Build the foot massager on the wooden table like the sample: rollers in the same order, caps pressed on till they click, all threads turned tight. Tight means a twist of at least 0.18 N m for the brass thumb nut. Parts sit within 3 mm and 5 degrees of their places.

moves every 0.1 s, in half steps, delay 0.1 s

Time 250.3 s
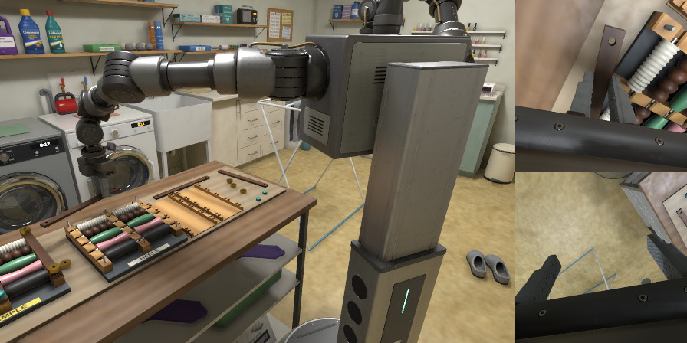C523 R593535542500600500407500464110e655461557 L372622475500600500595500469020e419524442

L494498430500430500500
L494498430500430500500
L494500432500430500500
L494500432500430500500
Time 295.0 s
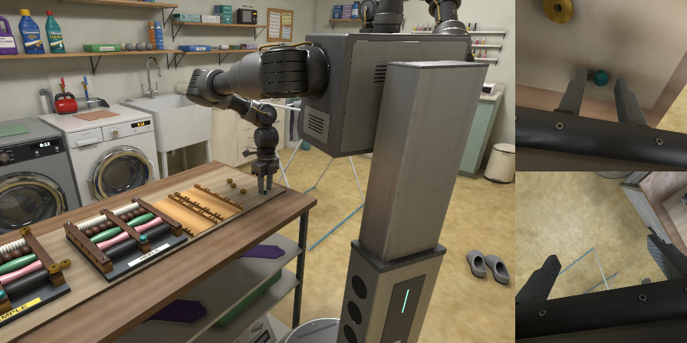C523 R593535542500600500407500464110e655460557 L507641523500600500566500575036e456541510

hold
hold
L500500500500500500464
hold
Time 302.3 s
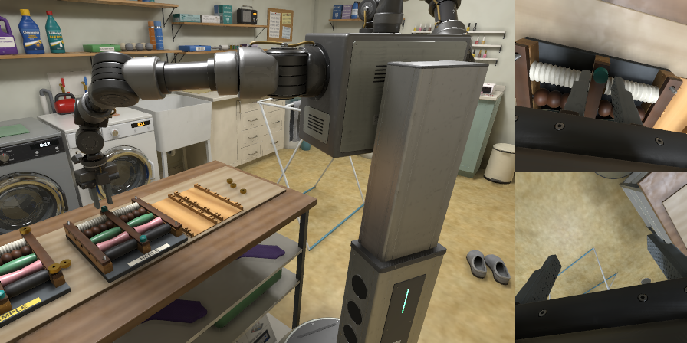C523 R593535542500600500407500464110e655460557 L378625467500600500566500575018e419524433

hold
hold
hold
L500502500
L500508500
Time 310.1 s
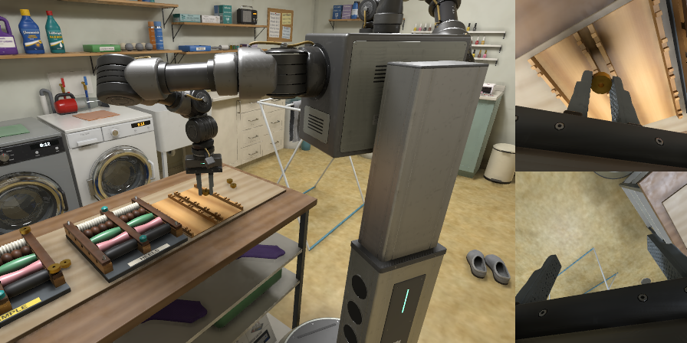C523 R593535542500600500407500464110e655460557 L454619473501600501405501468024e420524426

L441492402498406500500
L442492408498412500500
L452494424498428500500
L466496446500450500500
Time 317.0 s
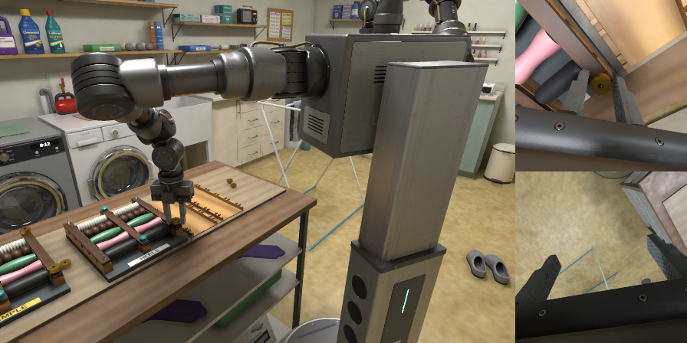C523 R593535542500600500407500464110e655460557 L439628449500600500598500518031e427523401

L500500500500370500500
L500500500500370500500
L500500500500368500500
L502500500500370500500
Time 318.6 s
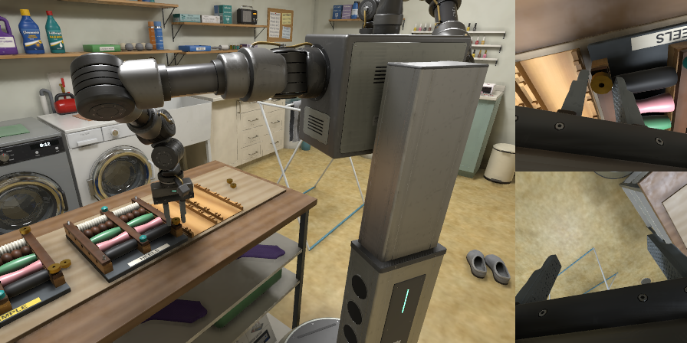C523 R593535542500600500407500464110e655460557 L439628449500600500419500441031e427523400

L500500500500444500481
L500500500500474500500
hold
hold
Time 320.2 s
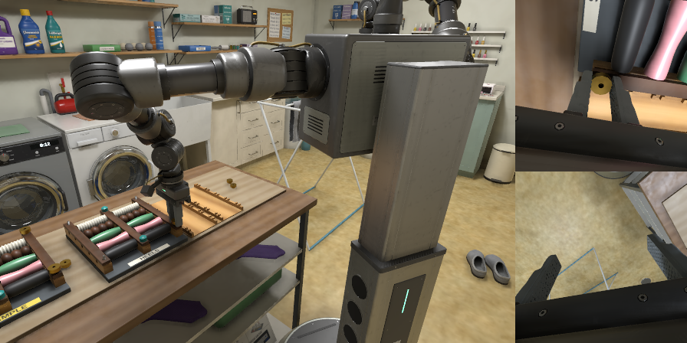C523 R593535542500600500407500464110e655460557 L439629449500600500446500584023e427523401

L502498502502630500500
L502498502500632500500
L502498502500630500500
L502498502502632500500
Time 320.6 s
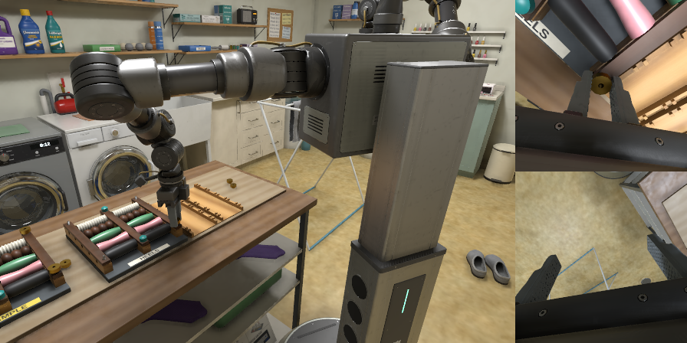C523 R593535542500600500407500464110e655460557 L439629449500600500533500594023e427523401

Re500500502 L502498502502630500500e503504493
L502498502500630500500
L502498502500630500500
L502498502502630500500
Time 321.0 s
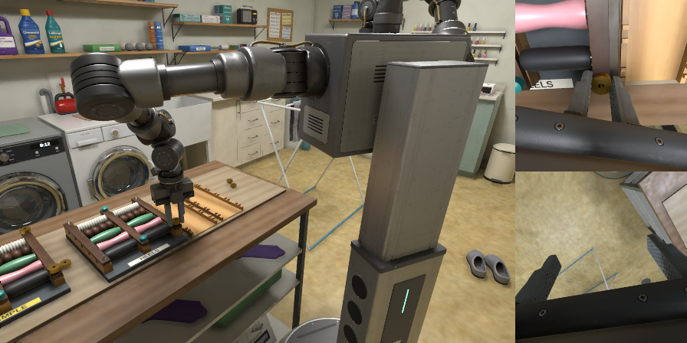C523 R593535542500600500407500464110e655460557 L439629449500600500594500533023e427523401

L502498502502630500500
L502498500500630500500
L502498500500630500500
L502498500500630500500e505504495
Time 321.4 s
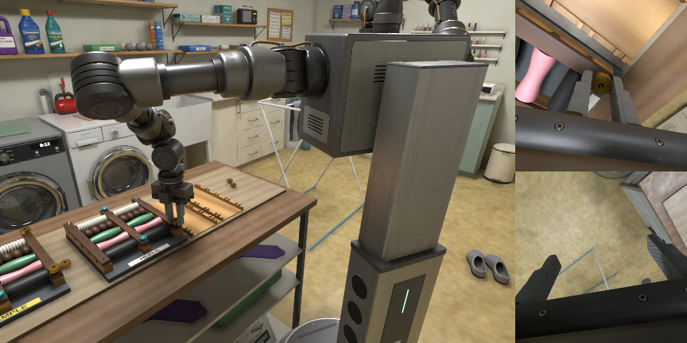C523 R593535542500600500407500464110e655460557 L439629449500600500585500447023e427522401

L500498502500624500500
L500498502500594500500
L500498502500558500510
L500498502500526500508
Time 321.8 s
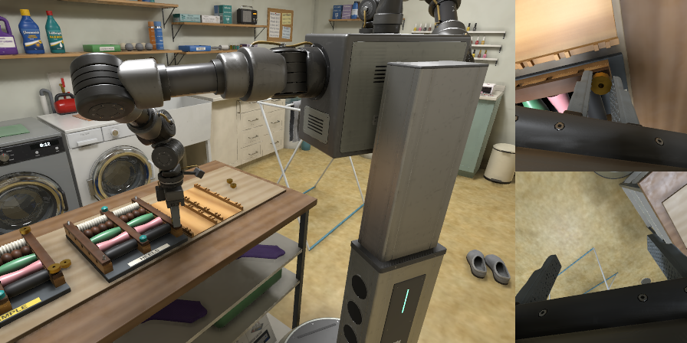C523 R593535542500600500407500464110e655460557 L439629449500600500527500404023e427523401

hold
L502498500
hold
hold
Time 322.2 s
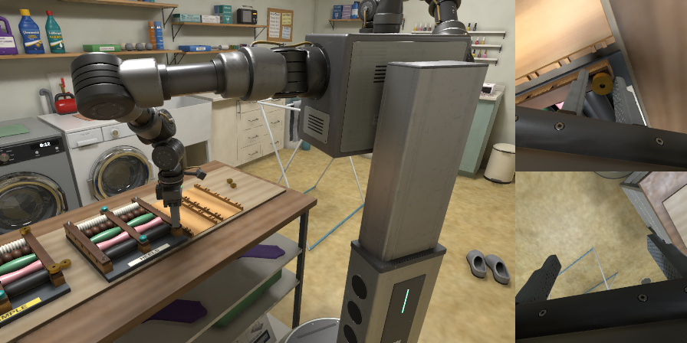C523 R593535542500600500407500464110e655460557 L440628449500600500520500402031e427523401

L500500498
hold
hold
hold
L500500500500450500500
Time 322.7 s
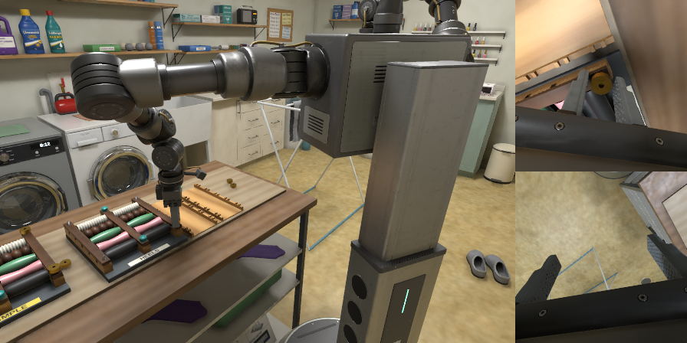C523 R593535542500600500407500464110e655460557 L440628449500600500520500402031e427523401

L500500500500402500500
L500500500500372500500
L500500500500370500500
L500500500500370500500
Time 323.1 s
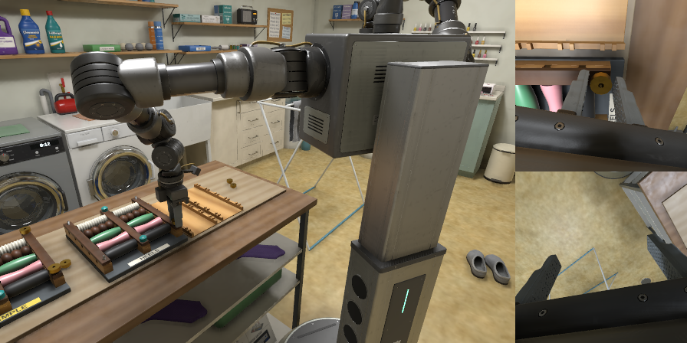C523 R593535542500600500407500464110e655460557 L439628449500600500575500434031e427522401

L500500500500370500500
L500498500500370500500e505504495
L502498500500368500500
L500500500500370500500
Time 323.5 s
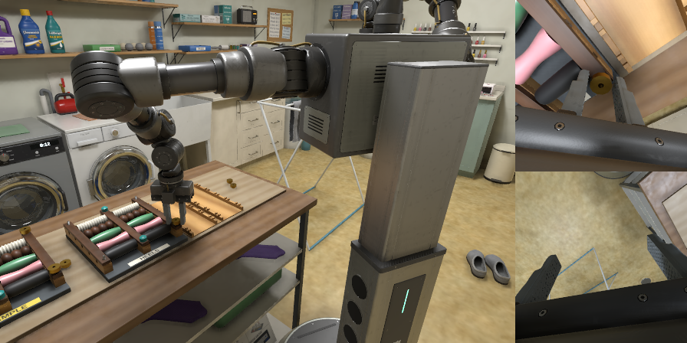C523 R593535542500600500407500464110e655460557 L439628449500600500598500518031e427523400

L502500500500370500500
L500500500500370500500
L500500500500370500500
L500500500500370500500
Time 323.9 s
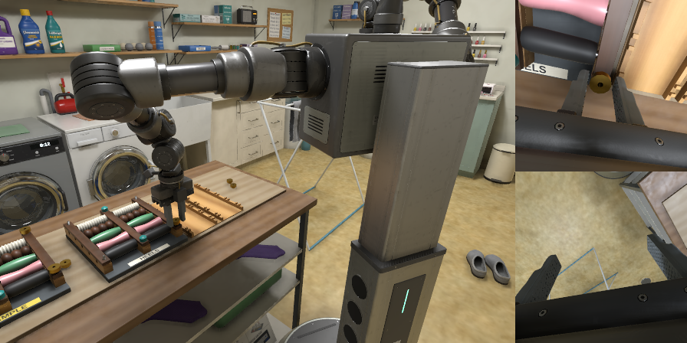C523 R593535542500600500407500464110e655460557 L440628449500600500557500582031e427523400

L500500500500370500500e504504497
L500500500500368500500
L500500500500368500500
L502500500500370498500
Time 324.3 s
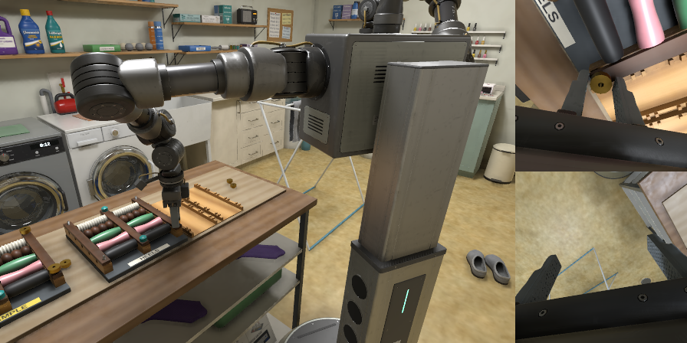C523 R593535542500600500407500464110e655460557 L439628449500600500461500592031e427523400

L500498502500370498500
L500498500500370500500
L500500500500370500500e504502497
L500500500500368500500
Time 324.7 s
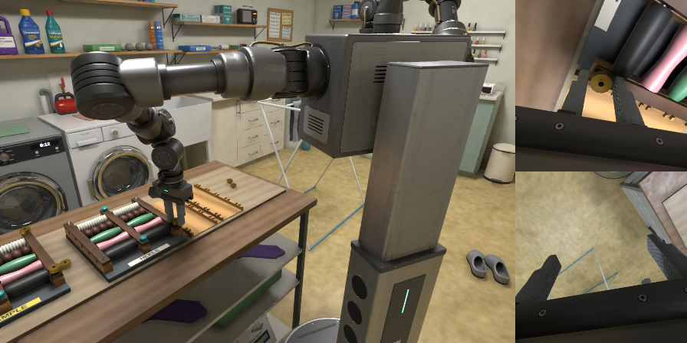C523 R593535542500600500407500464110e655460557 L439628449500600500407500538031e427523401

L500500500500368500500
L502500498500370498500
L500500500500376498500
L500500500500406500500
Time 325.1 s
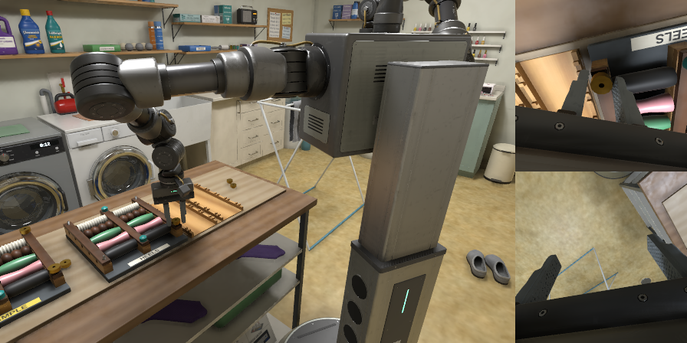C523 R593535542500600500407500464110e655460557 L440628449500600500418500442031e427523400

L500500500500442500481
L500500500500474500500
hold
hold
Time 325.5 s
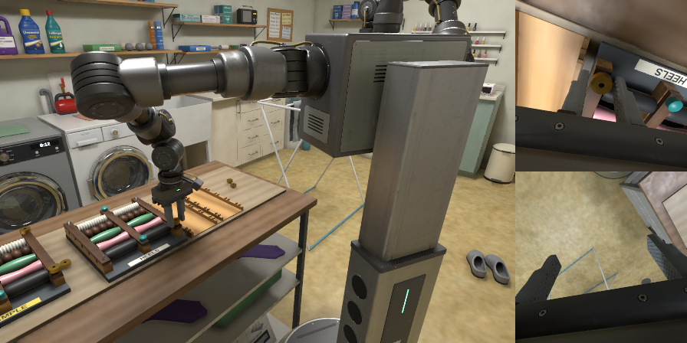C523 R593535542500600500407500464110e655460557 L439628449500600500445500417025e427522401

hold
hold
L502498502500508500500
L502498502500550500500e503504495
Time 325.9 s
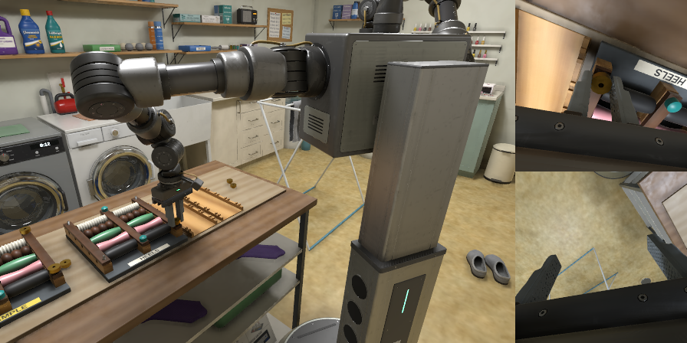C523 R593535542500600500407500464110e655460557 L439628449500600500444500417023e427522401

L502498502500596500500
L502498502500624500500
L502498502500630500500
L502498502500630500500
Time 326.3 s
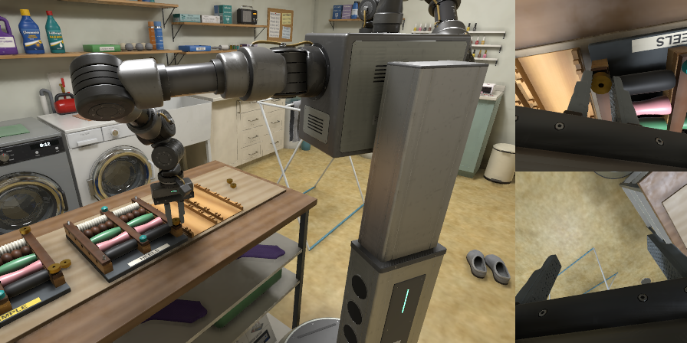C523 R593535542500600500407500464110e655460557 L439628449500600500403500477023e427523401

L502498502500632500500
L502498502500632500500e503504495
L502498502500630500500
L502498502500630500500
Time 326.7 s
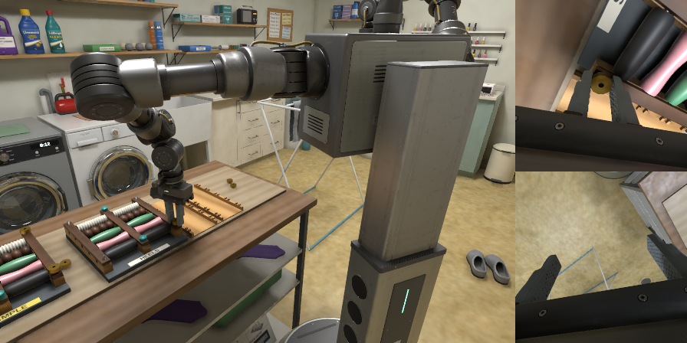C523 R593535542500600500407500464110e655460557 L439628449500600500421500562023e427523400

L502498502502632500500
L502498502500632500500
L502498502500632500500
L502498502500630500500
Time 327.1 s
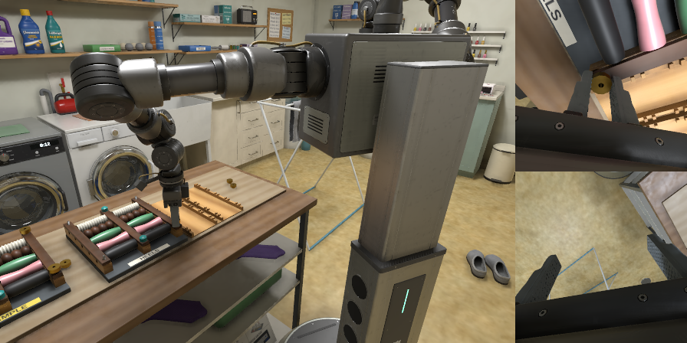C523 R593535542500600500407500464110e655460557 L439629449500600500500500600023e427523401

L502498502500630500500
L502498502502630500500
L502498502500630500500e505504493
L502498502500632500500
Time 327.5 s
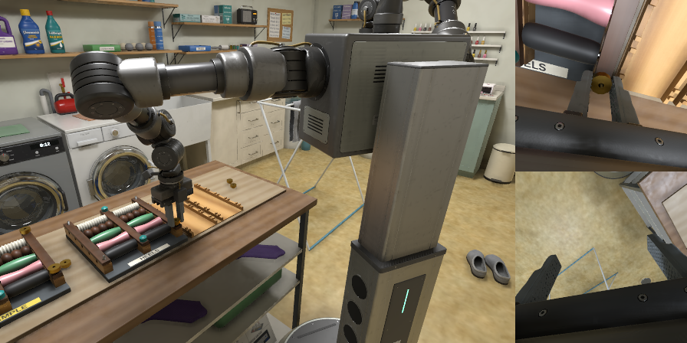C523 R593535542500600500407500464110e655460557 L439629449500600500578500563023e427523401

L502498502500630500500
L502498502500630500500
L502498502500632500500
L502498502500630500500
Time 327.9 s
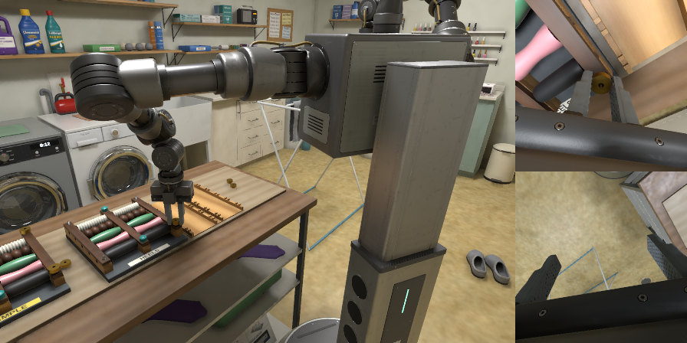C523 R593535542500600500407500464110e655460557 L439629449500600500597500477023e427523401

L502498502500630500500
L502498502500630500500
L502498502500624500500
L502498502500596500500
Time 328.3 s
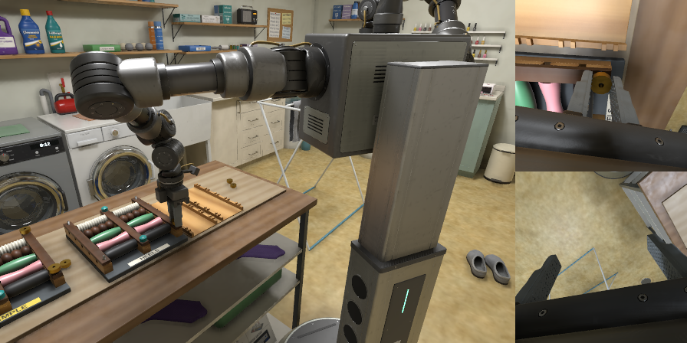C523 R593535542500600500407500464110e655460557 L439629449500600500545500411023e426522401

L502498502500558500510e503502493
L502498502500526500508
hold
L500500498
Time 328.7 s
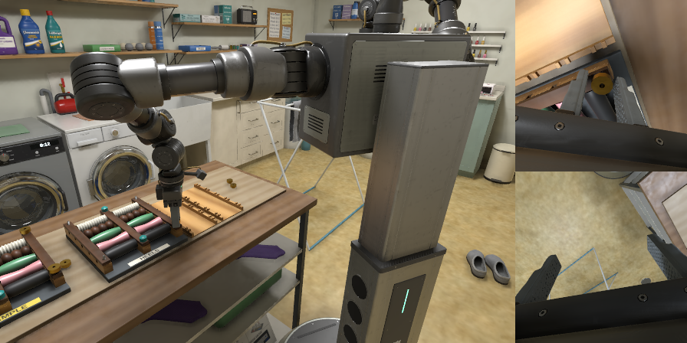C523 R593535542500600500407500464110e655460557 L440628449500600500519500402033e427523401

hold
hold
hold
hold
hold
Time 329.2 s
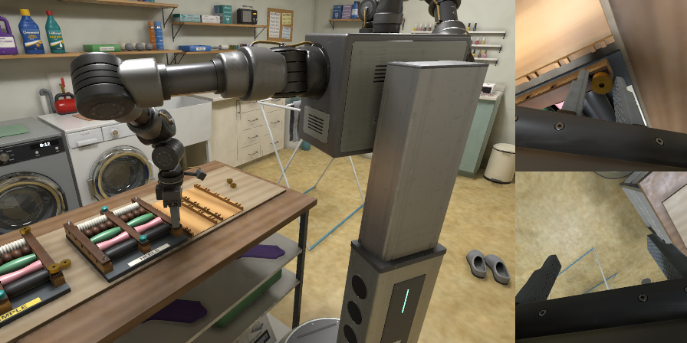C523 R593535542500600500407500464110e655460557 L440628449500600500519500402031e427523401

hold
L500498500500450500500
L500498500500400500500
L502500500500374500500
L502500500500370500500
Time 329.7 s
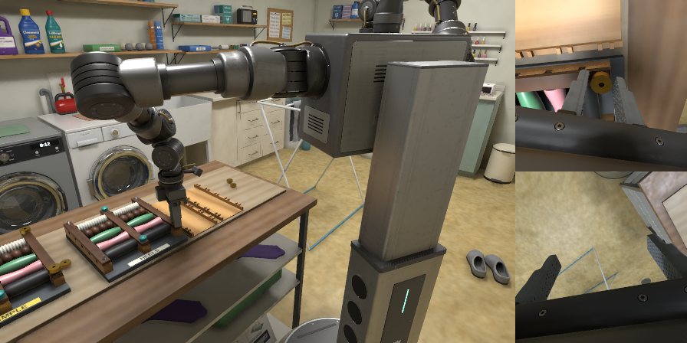C523 R593535542500600500407500464110e655460557 L440628449500600500567500425031e427522401

L500500500500368500500
L500500500500370500500e503504493
L500500500500370500500
L500500500502370500500
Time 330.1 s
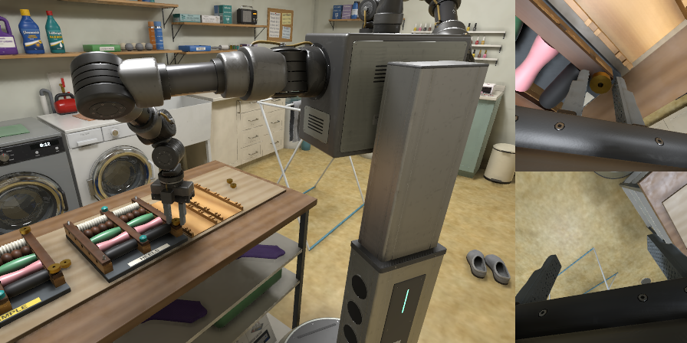C523 R593535542500600500407500464110e655460557 L439628449500600500600500505031e427523400

L500500500500368500500
L500500500500368500500
L500498500500370500500
L500500500500370500500
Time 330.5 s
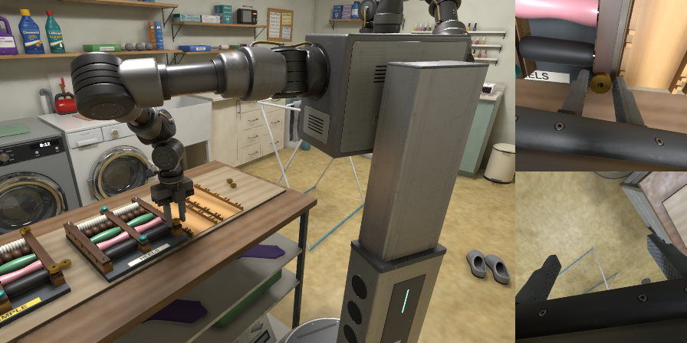C523 R593535542500600500407500464110e655460557 L439628449500600500558500582031e427523400

L500500500500370500500
L502500500500370498500e504504497
L500500500500370500500
L500500500500370500500
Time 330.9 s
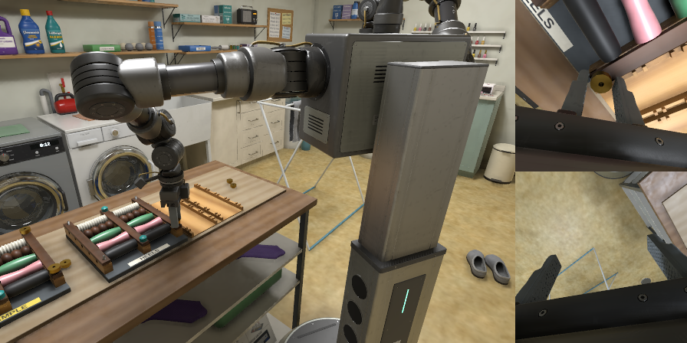C523 R593535542500600500407500464110e655460557 L439628449500600500472500596031e427523400

L502500500500370500500
L500498500500370500500
L500498500500370498500
L500500500500370498500e504502497
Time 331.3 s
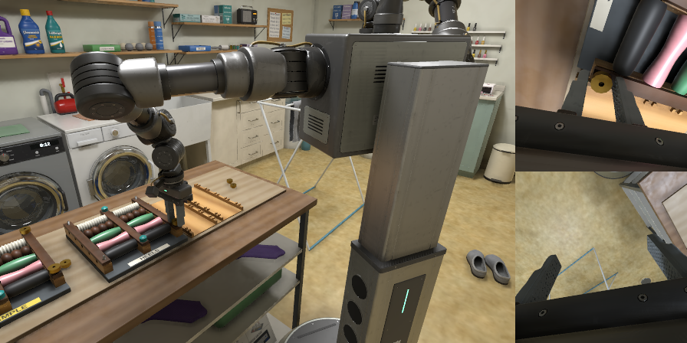C523 R593535542500600500407500464110e655460557 L439628449500600500407500537031e427522400

L500500500500372500500
L500500502500370500500
L502500500500370500500
L500500500500374500500
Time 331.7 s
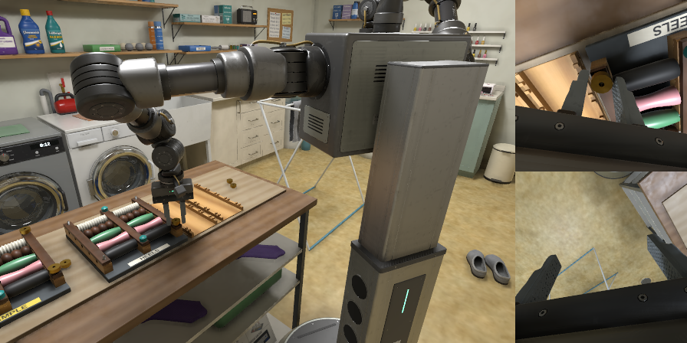C523 R593535542500600500407500464110e655460557 L440628449500600500408500462031e427523400

L500500500500408500500
L500500500500444498481
L500500500500474498500
hold
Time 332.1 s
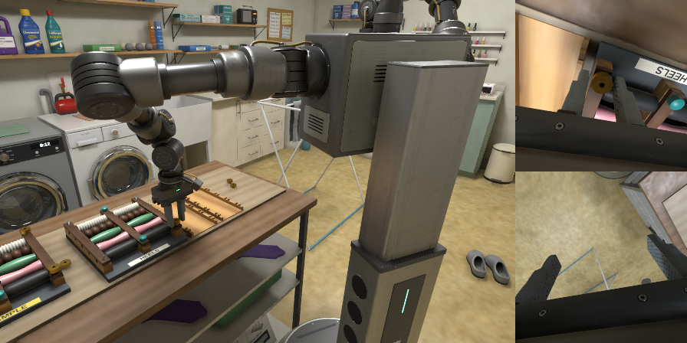C523 R593535542500600500407500464110e655460557 L439628449500600500444500417024e427522401

hold
L502500500500510500500
L502500500500550500500e503504495
L502500500500596500500
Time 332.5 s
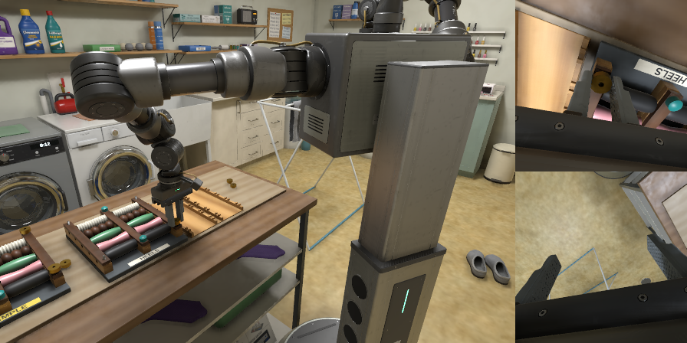C523 R593535542500600500407500464110e655460557 L439628449500600500435500424023e427523400

L502500500500624502500
L502500500502630502500
L502500500500632500500
L502500500500632500500
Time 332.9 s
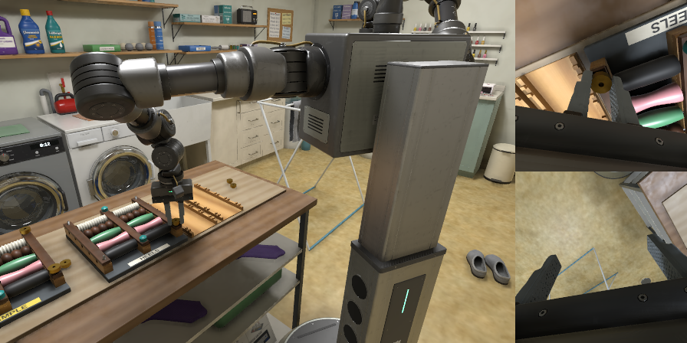C523 R593535542500600500407500464110e655460557 L439628449500600500400500501023e427523400

L502498500500630500500e504502497
L502498500500630500500
L500498500500630500500
L500498500500630500500
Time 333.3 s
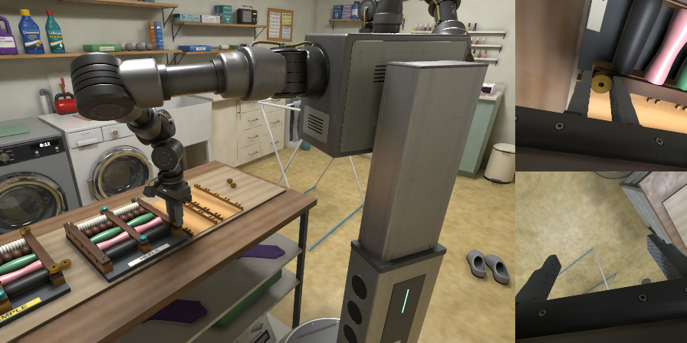C523 R593535542500600500407500464110e655460557 L439628449500600500438500579023e427523400

L500498500500630500500
L500498500500630502500e504502497
L500498502500630502500
L500498502500630500500
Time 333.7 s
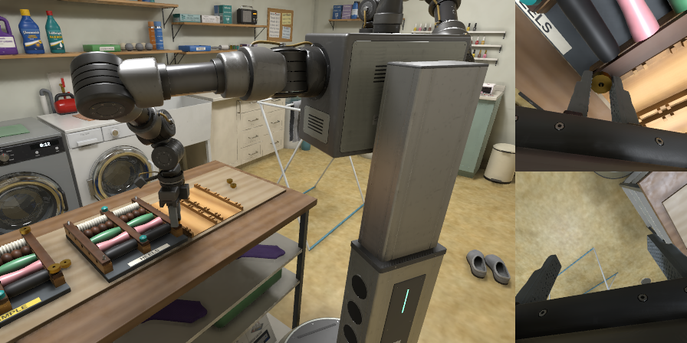C523 R593535542500600500407500464110e655460557 L439628449500600500523500597023e427523400

L500498502500630500500
L500498502502630500500
L500498502502630500500
L500498502502630500500e505502493
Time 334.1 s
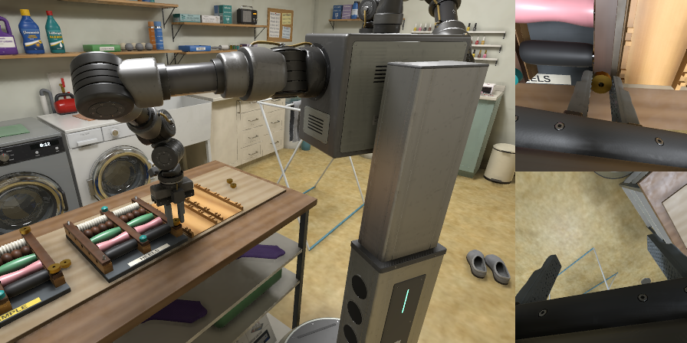C523 R593535542500600500407500464110e655460557 L439629449500600500590500543023e427522401

L500498502502630500500
L502498502502632500500
L502498502500632500500
L502498502500630500500
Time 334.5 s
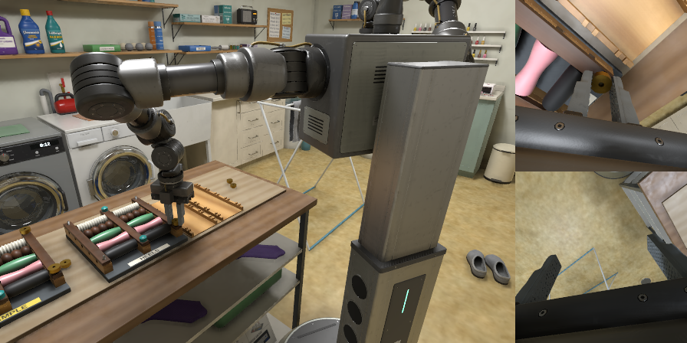C523 R593535542500600500407500464110e655460557 L439629449500600500590500456023e427523401

L502498502500630500500
L502498502502626500500
L502498502502594500500e505502495
L502498502500556500510
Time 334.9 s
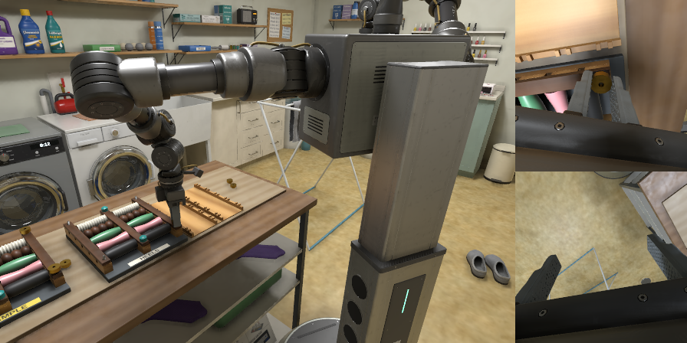C523 R593535542500600500407500464110e655461557 L439629449500600500530500405023e427522401

L502498502500524500508
hold
hold
hold
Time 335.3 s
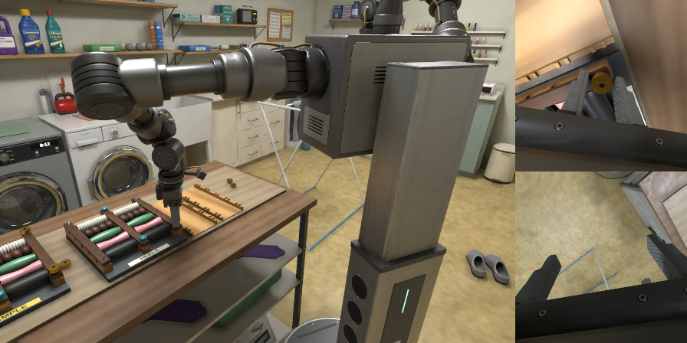C523 R593535542500600500407500464110e655461557 L440628449500600500520500402031e427523401

L500500498
hold
hold
hold
L500500500500454500500
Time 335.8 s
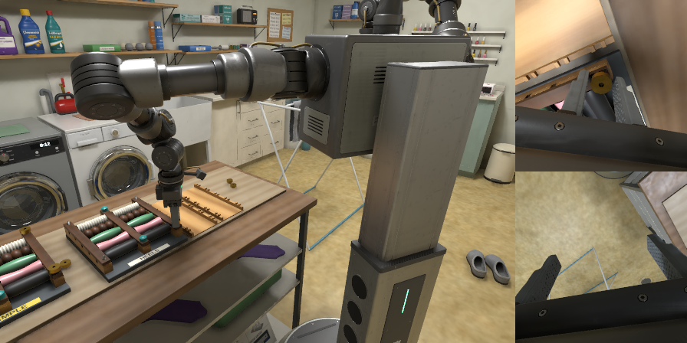C523 R593535542500600500407500464110e655461557 L440628449500600500520500402031e427523401

L500500500500406500500
L500500500500380500500
L500500500500376500500
L500500500500376500500
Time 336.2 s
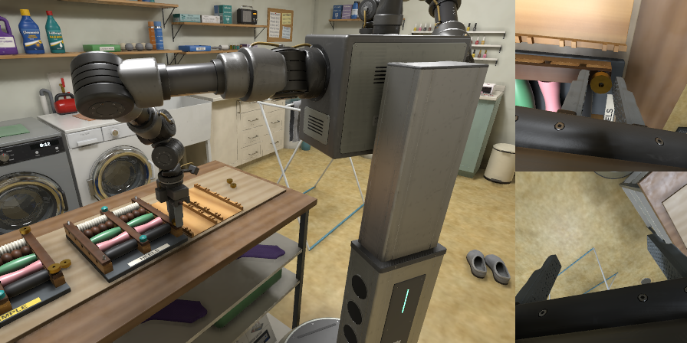C523 R593535542500600500407500464110e655461557 L439628449500600500579500439031e427522401

Re500498500 L500498500500376500500e503504495
L500498500500378500500
L500500500500378500500
L502502498500378500500
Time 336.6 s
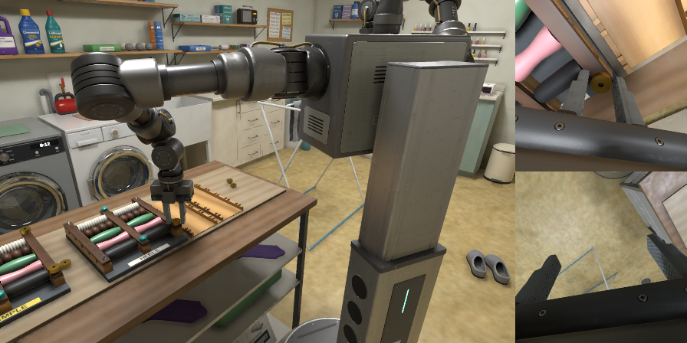C523 R593535542500600500407500464110e655460557 L439628449500600500600500509031e427523400

L500500500500376500500
L500498502500376500500
L500498500500376500500
L502500500500378500500e504504497
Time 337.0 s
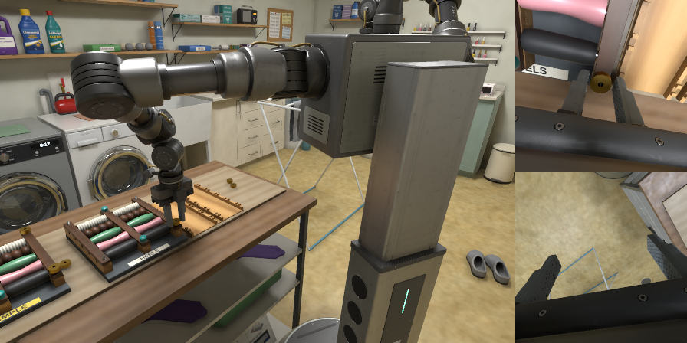C523 R593535542500600500407500464110e655460557 L439628449500600500550500586031e427522401

L500500500500376500500
L500500502500376500500
L500500500500376498500
L500500500500376498500
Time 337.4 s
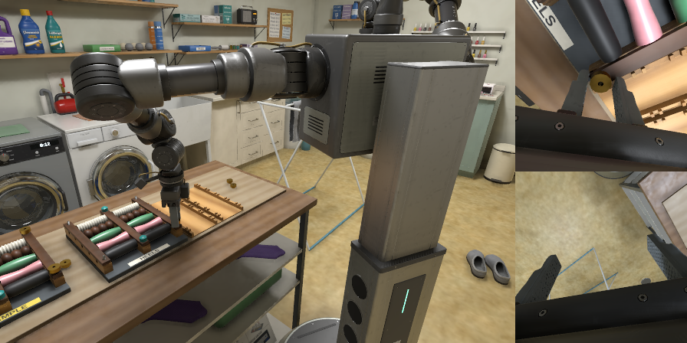C523 R593535542500600500407500464110e655460557 L440628449500600500468500595031e427523400

L500500500500378500500
L502500500500378500500
L502500500500378500500e504504497
L500498500500378500500
